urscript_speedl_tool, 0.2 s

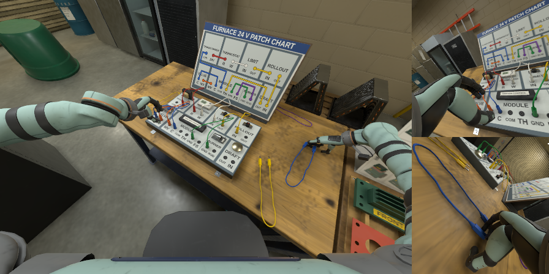R 529 574 337, 0 100 0, -84 0 54, 23, tips 14 15 91, 14 63 91, 5 36 62. L -175 364 363, 35 92 17, 6 16 -98, 36, tips 13 -15 104, 20 -64 105, 6 -64 105. Base. Head 0 49. Camera 572, 0 81 58, 100 0 0

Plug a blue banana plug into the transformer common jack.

speedl(in_tool([0.001, 0.018, -0.004, 0.00, 0.00, 0.00]), a=5) # right
rq_move(203) # right
set_thumb([-0.002, 0.019, 0.000]) # right
set_index([-0.002, -0.018, -0.001]) # right
set_middle([0.000, 0.000, 0.000]) # right
speedl(in_tool([0.000, 0.000, 0.000, 0.00, 0.00, 0.00]), a=5) # left
rq_move(141) # left
set_thumb([0.000, 0.000, 0.000]) # left
set_index([0.000, 0.000, 0.000]) # left
set_middle([0.000, 0.000, 0.000]) # left
set_base([0.000, 0.000, 0.00])
set_head([0.00, 0.00])
